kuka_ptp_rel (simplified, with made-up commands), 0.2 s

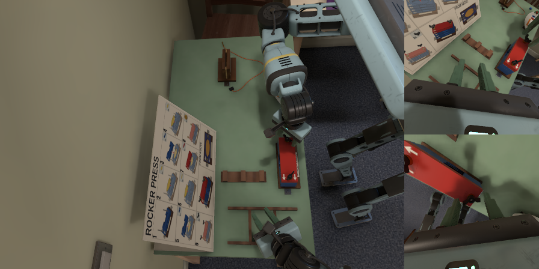R joints 112 25 -90 118 -98 91 58, 395 -55 94, 0 0 -100, 58 -81 0, 49. L joints 102 63 -80 106 -65 43 -46, 538 191 142, 24 -75 -61, -95 -30 0, 29. Torso joints 358. Base. Camera 617 366 1093, 5 -44 -90, -98 14 -12

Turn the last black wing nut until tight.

R: PTP_REL {A1 2.55, A2 1.22, A3 2.85, A4 1.41, A5 3.98, A6 2.30, A7 0.05}
